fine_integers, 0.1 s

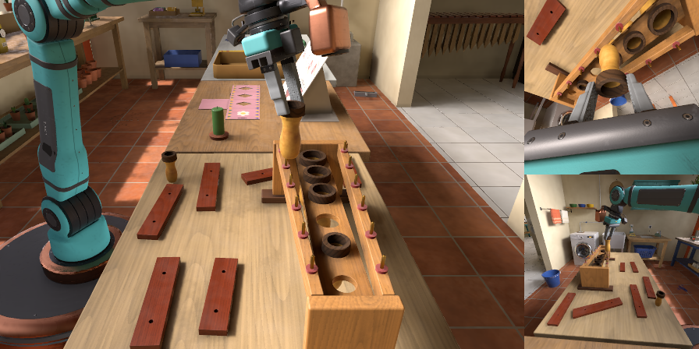R 677 -426 298, 27 -19 -94, 58 82 0, 44. Camera 581 -1050 506, 7 87 -48, 100 -8 0
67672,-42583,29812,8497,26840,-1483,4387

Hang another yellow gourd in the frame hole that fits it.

71002,-49478,29016,8994,26622,-1608,3441
